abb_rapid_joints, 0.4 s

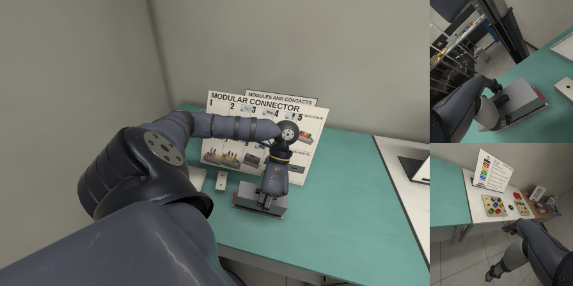R joints 19 123 -17 133 93 -42 42, 408 -364 337, 0 0 -100, 100 0 0, 96, tips 15 -12 123, 21 106 124, 4 106 125, -13 107 122, -28 104 102. L joints 36 51 -49 106 96 -95 -89, 363 214 80, -2 2 -100, 71 71 0, 53, tips 14 -12 125, 23 -80 126, 6 -80 125, -10 -43 56, -22 -41 51. Torso joints 738. Base. Head 59 49. Camera 91 67 646, 34 56 -75, 85 -52 0
T_ROB_R: MoveAbsJ [19.2,123.4,-16.6,132.5,93.0,-42.4,41.6], vmax, fine, tool0;
T_ROB_R: g_MoveTo 96.0;
T_ROB_R: Set_thumb [14.9,-12.0,123.1];
T_ROB_R: Set_index [21.1,105.6,124.2];
T_ROB_R: Set_middle [3.9,106.2,125.3];
T_ROB_R: Set_ring [-12.5,106.7,121.6];
T_ROB_R: Set_little [-28.2,104.4,102.2];
T_ROB_L: MoveAbsJ [36.4,50.5,-49.3,105.9,95.9,-95.5,-88.7], vmax, fine, tool0;
T_ROB_L: g_MoveTo 52.9;
T_ROB_L: Set_thumb [14.3,-12.3,124.5];
T_ROB_L: Set_index [23.4,-80.0,125.6];
T_ROB_L: Set_middle [6.0,-80.3,125.2];
T_ROB_L: Set_ring [-10.0,-42.5,56.2];
T_ROB_L: Set_little [-21.6,-41.4,51.3];
Set_torso [737.5];
Set_base [0.0,0.0,0.0];
Set_head [58.7,48.8];

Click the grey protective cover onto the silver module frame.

T_ROB_R: MoveAbsJ [18.6,123.3,-16.1,132.2,92.9,-42.5,41.7], vmax, fine, tool0;
T_ROB_L: MoveAbsJ [35.7,49.8,-49.9,104.3,94.8,-94.8,-90.2], vmax, fine, tool0;
T_ROB_L: g_MoveTo 38.3;
T_ROB_L: Set_thumb [19.1,-59.9,109.3];
T_ROB_L: Set_index [21.4,-54.4,120.2];
T_ROB_L: Set_middle [5.4,-56.5,118.0];
T_ROB_L: Set_ring [-10.5,-42.1,56.6];
T_ROB_L: Set_little [-20.9,-40.6,52.1];
Set_base [0.0,0.1,0.0];
